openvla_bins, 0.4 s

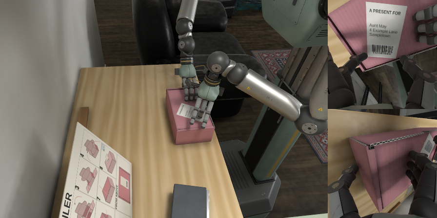R 112 -61 1161, 4 98 17, 16 16 -97, 104, tips 0 -62 145, 23 60 147, 0 60 147, -23 60 146. L 160 1 1022, -12 69 71, 32 -65 69, 69, tips 0 48 145, 23 -102 129, 0 -40 147, -23 -103 129. Base. Camera 852, 3 -70 -72

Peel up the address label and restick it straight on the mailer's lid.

128 128 128 128 128 128 180 128 128 128 128 128 128 128 128 128 128 128 128 128 134 134 128 128 128 128 128 126 128 128 126 126 128 122 129 128 126 126 128 128 128
